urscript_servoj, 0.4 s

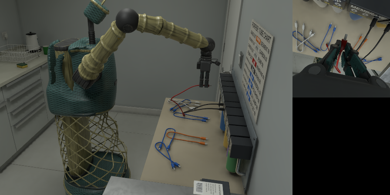R joints 143 22 31 91 -39 -68 34, 796 -188 1117, 1 -1 -100, -4 -100 0, 13. Torso joints 584. Base. Camera 689 -1680 1688, -14 90 -41, 99 16 0
servoj([2.4928, 0.3887, 0.5352, 1.5830, -0.6721, -1.1782, 0.5881])
rq_move(226)
set_torso([0.584])
set_base([0.000, 0.000, 0.0000])

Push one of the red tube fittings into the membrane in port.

servoj([2.3860, 0.3664, 0.5310, 1.4719, -0.6873, -1.1575, 0.5429])
rq_move(255)
set_base([0.000, 0.000, -0.0001])
